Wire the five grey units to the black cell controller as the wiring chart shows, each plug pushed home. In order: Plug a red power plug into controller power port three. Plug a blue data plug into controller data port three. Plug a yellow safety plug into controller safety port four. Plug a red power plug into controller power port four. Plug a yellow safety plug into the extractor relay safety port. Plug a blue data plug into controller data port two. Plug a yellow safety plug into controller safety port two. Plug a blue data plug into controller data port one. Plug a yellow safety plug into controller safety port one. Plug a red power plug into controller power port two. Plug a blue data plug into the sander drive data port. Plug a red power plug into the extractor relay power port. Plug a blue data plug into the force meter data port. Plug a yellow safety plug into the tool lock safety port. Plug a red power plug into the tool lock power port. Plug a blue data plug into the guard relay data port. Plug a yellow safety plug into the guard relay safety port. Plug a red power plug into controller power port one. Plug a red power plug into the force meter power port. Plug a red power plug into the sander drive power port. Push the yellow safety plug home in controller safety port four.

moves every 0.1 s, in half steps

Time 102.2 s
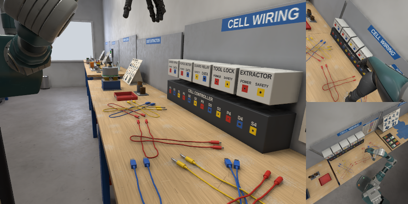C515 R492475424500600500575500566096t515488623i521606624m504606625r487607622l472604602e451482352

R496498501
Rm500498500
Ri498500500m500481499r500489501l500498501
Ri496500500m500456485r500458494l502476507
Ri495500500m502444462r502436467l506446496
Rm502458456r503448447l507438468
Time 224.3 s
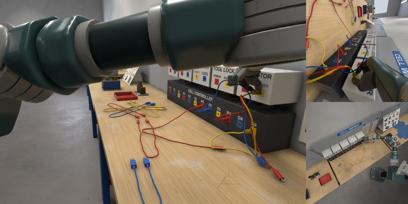C515 R587532413568568528462500592000t517539623i516560625m507545563r490543555l478542550e532492304

R517498503
hold
hold
hold
hold
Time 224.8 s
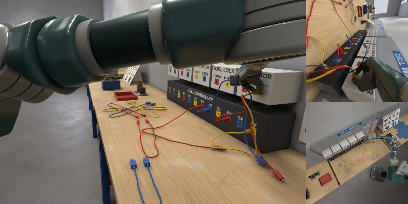C515 R588532414568568528462500592000t517539623i516560625m507545563r490543555l478542550e532491305

hold
hold
R502498498t501517494i503481493
R497498496t500503499i500497499
R495498497t500499500i499501500
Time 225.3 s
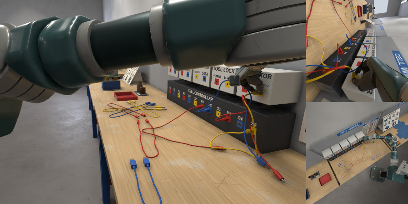C515 R588532414568568528462500592000t517538623i517562626m507545563r490543555l478542550e532492304

Rt500499500i499501500
Rt500498500i500501500
R493492497t500497500i500501500
R478466492t499492500i499504499m500499503r500499502l500499502
R458438486i499504499m500499506r500499504l500499503
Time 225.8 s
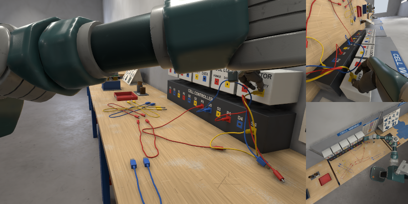C515 R585528412568568528462500593008t516532623i516566625m507544564r490542557l478541551e532492302

R434422477t499494501i499502500m500500507r500498507l501498506
R412426469t499497501m500500506r500500505l500500504
R397448464t499498501m500500505r500499503l500500502
R390472461i500499500m500499504r500500502l500500502
R399492464m499500502r500500502
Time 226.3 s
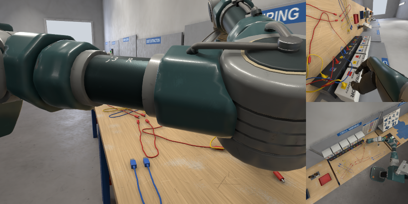C515 R561513403569567528462499593013t515528625i515567626m507543573r490541563l478540557e531511295

R418504470m499500502r500500502e492572502
R451506481r500500502l500500502e494536499
Rm500500501
hold
Rr500499501l501499501
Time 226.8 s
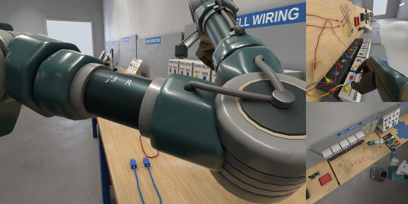C515 R553515400568567528463500593013t515527625i515567626m506543574r490541565l478540559e530520295

hold
hold
R496498501
R494500501
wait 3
R498498500
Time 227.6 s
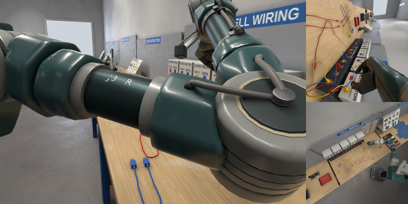C515 R552515400568568528462500593013t515527625i515567626m506543574r490540566l479539560e530520295

R499498504502500500500
R500498512503500495500
R502498522506500491500
R504498530510498488500
R505500536511496485500
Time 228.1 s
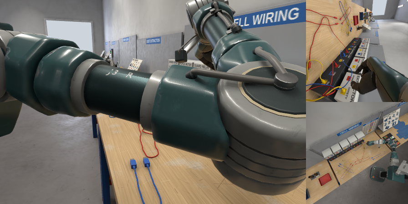C515 R554515405572562531462498592013t515527625i515567626m506543574r490540566l479539560e530517295

R503500542514494481500
R497502547516492478500
R492504551518486476500
R484510550517480474500
R473518546515474474500
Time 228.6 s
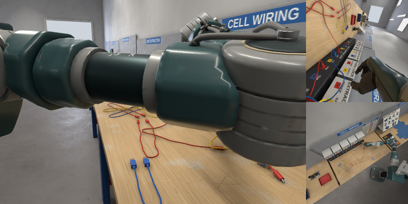C515 R554515418578542546451494587013t515527625i515567626m506543574r490540566l479539560e531509295

R460524543513468475500
R446534537509462476500
R436548525506456478500
R427562511500452482500
R421572494497448486500
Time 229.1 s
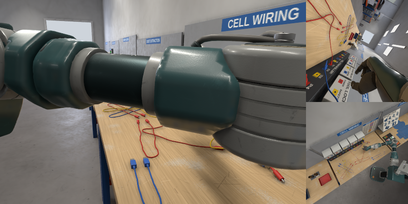C515 R538526427562523575422502563013t515527625i515567626m506543574r490540566l479539560e531512295

R415580474490446492500e478224570
R403594453485438495500e492298530
R404610407475432497500e481400486
R396632368464422501500e478444474
R390644343452418504500e480452473
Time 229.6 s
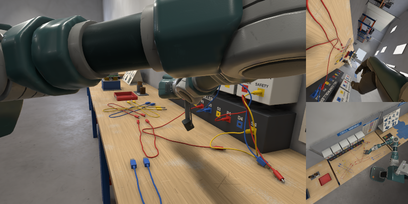C515 R521541423533524592405508532013t515527625i515567626m506543574r490540566l479539560e530493297

R399640335444424507500e483452485
R425606354451442508500e488464490
R452560395467462509500e492474502
R468536423475474509500e496482499
R475526436481480506500e496488499
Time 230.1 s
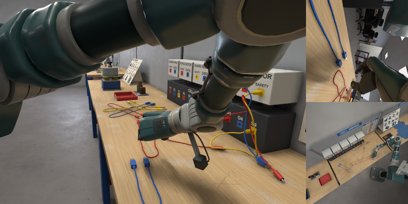C515 R501566388487556582402503482013t515527625i515567626m506543574r490540566l479539560e527484294

R483514455487486505500e496488501
R490508473490492502500e498496502
R496502491496496501500
hold
hold
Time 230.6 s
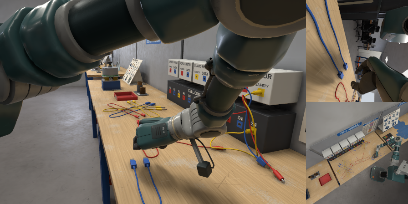C515 R499569381479561576403499475013t515527625i515567626m506543574r490540566l479539560e526482294

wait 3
R498500500
hold
hold
R496524509500484500500
R493550518500470498500
R495562517500470498500
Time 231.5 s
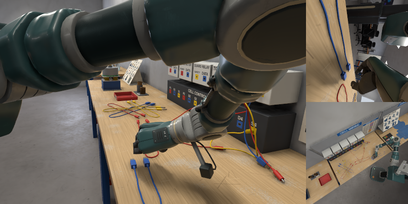C515 R498574383471561573407499464013t515528625i515567626m506543574r490540566l479539560e530493296

R498558511500476498500
R497546505498486500500
R496532501
hold
R498516498
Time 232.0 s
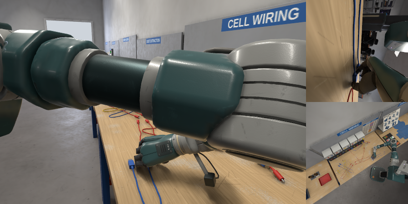C515 R498583384462561570412499453013t513527625i515566625m506543574r490540566l479539560e531513295

Rt502500500
Rt503500500
R498514498
R498504498t504500500
R498496498499502496500
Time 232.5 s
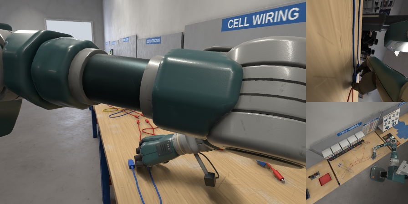C515 R498583384463561569411498454012t514528624i515567625m506543574r490540566l479539560e531513295

R499494496499508496500
R501494494500516498500t504499500
R500496492500518498500
R502498491500518498500
R503500493500520500500t501500500
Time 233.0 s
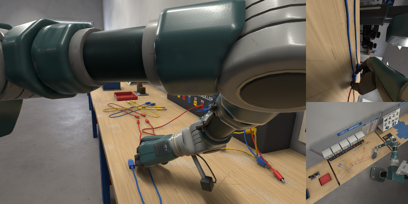C515 R499582383474562574406500467013t517527624i515567625m506543574r490540566l479539560e531499296

R503500493500518500500
R501502496500510500500t501500500
R500504498t501500500
Rt500500501
R498504500t501499500
hold
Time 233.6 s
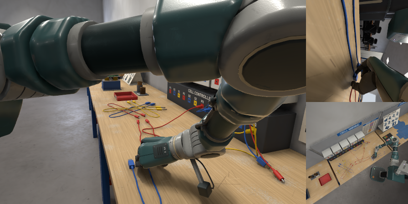C515 R500583382479562576404499473013t515528624i515567625m506543574r490540566l479539560e530495296

hold
Rt501504500i500495500
Rt500503500
Rt500504501i500494500
Rt501504500i501493499
Rt501504500i501493499
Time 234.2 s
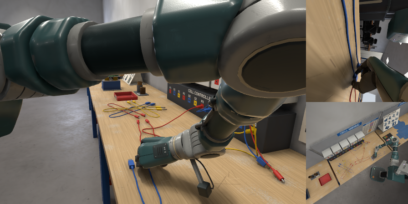C515 R500583382478562575404499473008t514531625i515563626m506543574r490540566l479539560e530496296

Rt501505500i501492500
Rt501505500
Rt501505498i501493497
Rt502517494i503482492m500500497r500501498l500501498
Rt504527488i506472486r500500497l501500497
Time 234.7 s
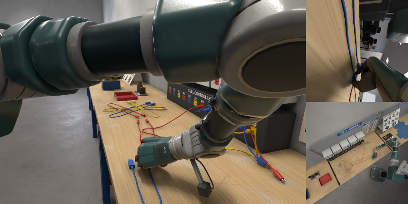C515 R500583382478562575404499473003t515533624i515560626m506544574r490540566l479539559e530496296

Rt504529487i506470485m500500497
Rt504529487i506470485m500500497r500500497l501500497
Rm500500497r500500497
Rm500500497l500500498
Rm500500497r500500497l500500498
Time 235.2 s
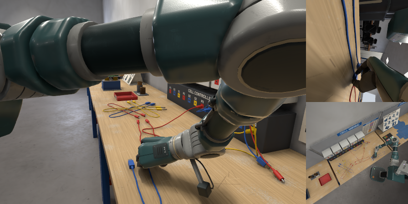C515 R500583382478562576404499473002t515535624i516560626m506544569r491540561l479539555e530496296

R498490500
R498464500m500500497r499500497l500501498
R498436500t503525490i505472487m500500497r499501498l500501498
R496418499t502517494i504480492r500501498
R496418499t501512496i502485494m500500497r500501498l500501498
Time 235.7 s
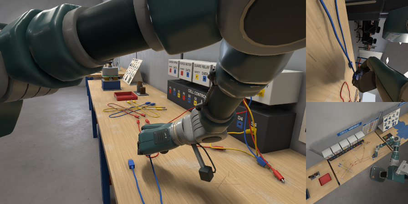C515 R500571382479562575404499473002t515535624i517560626m506544565r490540558l479540552e528483296

R498430498t501514496i501483494m500501498r500501499
R498452500t503517494i501480492l500501499
R498478500t504522492i504478491r500502499
Rt503514495i502486495
hold
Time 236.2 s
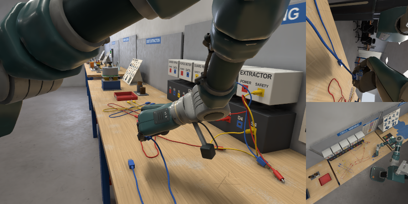C515 R500560382479562575404499473001t512535624i525557626m506545563r490542556l478541551e524475295

Rt506513496i493486494
Rt507514496i499486495r499501500
hold
hold
B503503500
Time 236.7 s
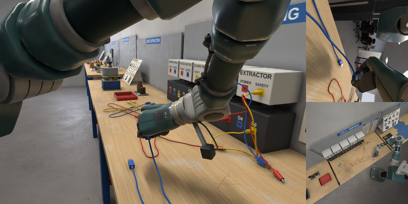C515 R500560382479562575404499473004t517533624i516559626m506545563r490543556l478541551e524475295

Rt501514496 B508509500
B515516500
B523523501
B529530501
B535536501
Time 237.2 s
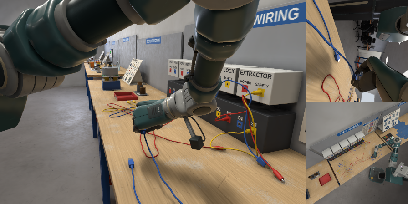C515 R495560395478562575404499473004t517533625i516559626m506545563r490543556l478541551e519475308

Rt500514495 B539541501
B542544501
B545547501
B547548501
B547549501
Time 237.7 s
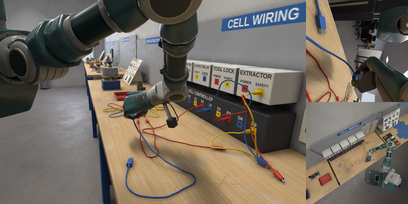C515 R482560427478562575404499473004t516534624i516559626m506545563r490543556l478541551e507475340

B546548501
B545547500
B543544500
B539541501
B534536501
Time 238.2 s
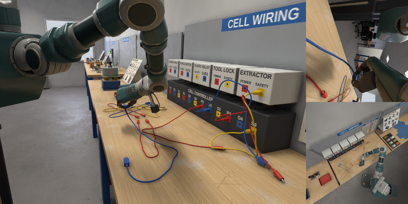C515 R470560460478562575404499472004t516534624i516559626m506545563r490543556l478541551e495475372

B529530501
B524524500
B517517500
B510510500
hold
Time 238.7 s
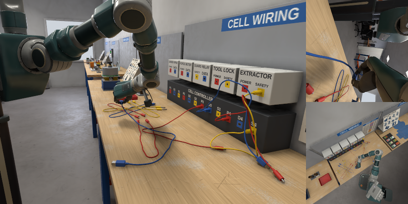C515 R464560475478562575404499472004t516534624i516559626m506545563r490543556l478541551e489475388

hold
B500500500
hold
hold
hold
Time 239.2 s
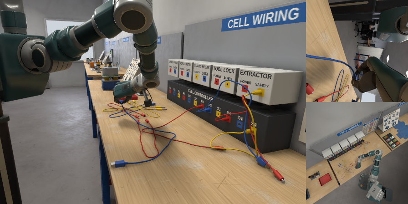C515 R464560475478562575404499472004t516534624i516559626m506545563r490543556l478541551e489475388

hold
hold
hold
R530494539511520496500
R567490576523542493500t500514496
